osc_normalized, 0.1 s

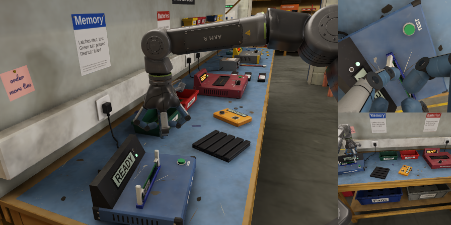R 475 279 154, 1 0 -100, -94 33 -1, 8, tips 0 0 147, 23 0 108, 0 23 108, -23 0 109. Camera -101 537 478, 83 -40 -38, -45 -89 -3

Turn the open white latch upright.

[-0.018, -0.013, 0.034, 0.000, 0.000, 0.000, 0.90, 0.000, 0.000, 0.000, 0.000, 0.000, 0.000, 0.000, 0.000, 0.000, 0.000, 0.000, 0.000]
